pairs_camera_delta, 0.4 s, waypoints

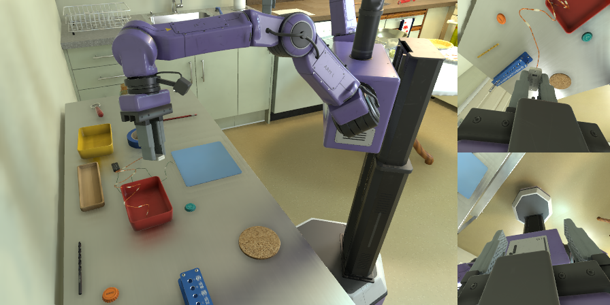R 130 -470 1081, 1 83 56, 23 -55 80, 94. L -155 -1 689, 8 95 29, 52 -29 80, 19. Base. Camera 635, -1 -83 -56

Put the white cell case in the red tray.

R: position x=+0 y=+0 z=+0 | L: position x=+3 y=+34 z=+111 rotation rx=-2.0 ry=+13.6 rz=+9.9 grip=-5 | base forward=+0 left=+0 turn_left=+0.0
